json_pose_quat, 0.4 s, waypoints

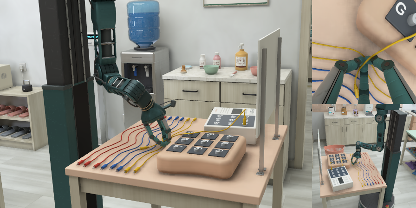R 343 -65 27, 39 4 -92, 13 -99 1, 0, tips 0 -7 153, 8 5 153, -7 4 154. Base. Camera 912 -1449 552, -39 89 -24, 92 39 -4
{"arm": {"position": [0.343, -0.065, 0.027], "rotation": [0.010, -0.978, -0.064, -0.199], "gripper": 0.000, "thumb": [0.000, -0.007, 0.153], "index": [0.008, 0.005, 0.153], "middle": [-0.007, 0.004, 0.154]}, "base": [0.000, 0.000, 0.000]}

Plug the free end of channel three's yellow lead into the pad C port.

{"arm": {"position": [0.345, -0.065, 0.038], "thumb": [0.000, 0.000, 0.151], "index": [0.000, 0.000, 0.151], "middle": [0.001, -0.001, 0.150]}}
